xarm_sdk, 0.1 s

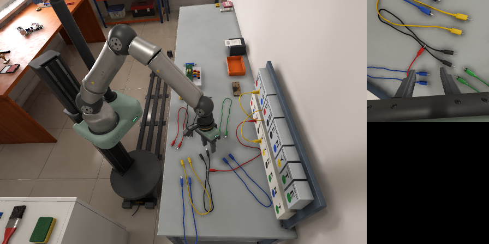R 596 122 937, 17 -13 -98, -91 35 -21, 46. Base. Camera 809 -284 1710, -39 48 -79, 84 53 -10
arm.set_servo_cartesian([596.1, 122.4, 937.2, -168.1, -3.3, -111.7])
arm.set_gripper_position(354)
base.move(0.0, 0.0, 0.0)

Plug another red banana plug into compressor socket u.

arm.set_servo_cartesian([603.3, 112.2, 932.4, -170.5, -5.8, -124.5])
base.move(0.0, 0.1, 0.0)
